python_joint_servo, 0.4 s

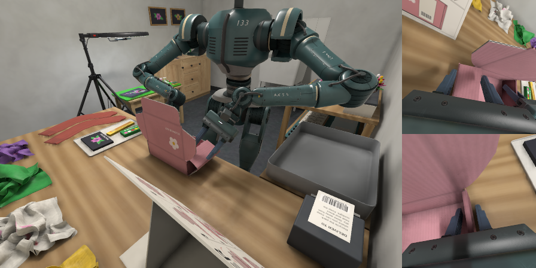R joints 48 39 -87 114 11 -80 89, 456 -140 34, 64 -7 -77, -11 -99 0, 30. L joints 57 48 -83 118 30 -53 82, 475 101 101, 58 -35 -73, -13 -93 35, 56. Torso joints 436. Base. Camera 886 371 450, -72 -48 -51, -55 84 -2
right.servo_j([0.845, 0.687, -1.510, 1.997, 0.188, -1.392, 1.558])
right.gripper.move(0.030)
left.servo_j([0.994, 0.846, -1.455, 2.066, 0.525, -0.925, 1.426])
left.gripper.move(0.056)
torso.move(0.436)
base.move(0.000, 0.000, 0.000)

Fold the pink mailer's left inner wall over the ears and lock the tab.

right.servo_j([0.839, 0.679, -1.541, 1.952, 0.165, -1.346, 1.586])
right.gripper.move(0.008)
left.servo_j([0.953, 0.843, -1.439, 2.059, 0.463, -0.901, 1.484])
